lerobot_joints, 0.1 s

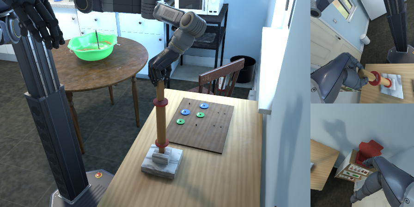R joints 53 101 -31 79 71 -115 18, 487 -342 718, 0 0 -100, 100 0 0, 96, tips 15 -12 123, 21 106 124, 4 106 125, -13 107 122, -28 104 102. L joints 9 88 -84 35 120 -100 -102, 549 42 420, -1 -1 -100, 67 74 -2, 10, tips 16 -29 124, 15 -63 125, 7 -45 62, -10 -42 56, -22 -42 51. Torso joints 831. Base. Camera 1034 -708 933, -46 69 -56, 84 54 -4
{"right_j1.pos": 53.5, "right_j2.pos": 100.6, "right_j3.pos": -31.4, "right_j4.pos": 79.2, "right_j5.pos": 71.2, "right_j6.pos": -115.2, "right_j7.pos": 18.1, "right_grip.pos": 100, "right_thumb_x.pos": 14.9, "right_thumb_y.pos": -12.0, "right_thumb_z.pos": 123.1, "right_index_x.pos": 21.1, "right_index_y.pos": 105.6, "right_index_z.pos": 124.2, "right_middle_x.pos": 3.9, "right_middle_y.pos": 106.3, "right_middle_z.pos": 125.3, "right_ring_x.pos": -12.5, "right_ring_y.pos": 106.7, "right_ring_z.pos": 121.6, "right_little_x.pos": -28.2, "right_little_y.pos": 104.4, "right_little_z.pos": 102.2, "left_j1.pos": 8.5, "left_j2.pos": 87.5, "left_j3.pos": -83.6, "left_j4.pos": 35.4, "left_j5.pos": 120.4, "left_j6.pos": -100.5, "left_j7.pos": -101.7, "left_grip.pos": 11, "left_thumb_x.pos": 15.7, "left_thumb_y.pos": -28.8, "left_thumb_z.pos": 124.1, "left_index_x.pos": 15.2, "left_index_y.pos": -63.2, "left_index_z.pos": 125.2, "left_middle_x.pos": 6.9, "left_middle_y.pos": -44.7, "left_middle_z.pos": 62.4, "left_ring_x.pos": -10.3, "left_ring_y.pos": -42.2, "left_ring_z.pos": 56.0, "left_little_x.pos": -21.9, "left_little_y.pos": -41.7, "left_little_z.pos": 51.0, "t1.pos": 831.3, "forward.pos": 0.0, "left.pos": 0.0, "turn_left.pos": 0.0}

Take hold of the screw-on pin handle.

{"right_j1.pos": 53.4, "right_j2.pos": 100.7, "right_j3.pos": -31.3, "right_j4.pos": 79.4, "right_j5.pos": 71.3, "right_j6.pos": -115.4, "right_j7.pos": 18.3, "right_grip.pos": 100, "right_thumb_x.pos": 14.9, "right_thumb_y.pos": -12.0, "right_thumb_z.pos": 123.1, "right_index_x.pos": 21.1, "right_index_y.pos": 105.6, "right_index_z.pos": 124.3, "right_middle_x.pos": 3.9, "right_middle_y.pos": 106.3, "right_middle_z.pos": 125.3, "right_ring_x.pos": -12.6, "right_ring_y.pos": 106.7, "right_ring_z.pos": 121.6, "right_little_x.pos": -28.2, "right_little_y.pos": 104.3, "right_little_z.pos": 102.2, "left_j1.pos": 8.3, "left_j2.pos": 87.8, "left_j3.pos": -83.8, "left_j4.pos": 35.3, "left_j5.pos": 120.0, "left_j6.pos": -101.0, "left_j7.pos": -102.3, "left_grip.pos": 0, "left_thumb_x.pos": 16.6, "left_thumb_y.pos": -42.3, "left_thumb_z.pos": 120.2, "left_index_x.pos": 17.1, "left_index_y.pos": -49.5, "left_index_z.pos": 120.9, "left_middle_x.pos": 6.8, "left_middle_y.pos": -44.8, "left_middle_z.pos": 62.3, "left_ring_x.pos": -10.2, "left_ring_y.pos": -43.7, "left_ring_z.pos": 55.2, "left_little_x.pos": -21.2, "left_little_y.pos": -41.1, "left_little_z.pos": 51.1, "t1.pos": 831.4, "forward.pos": -0.2, "left.pos": 0.1, "turn_left.pos": 0.0}
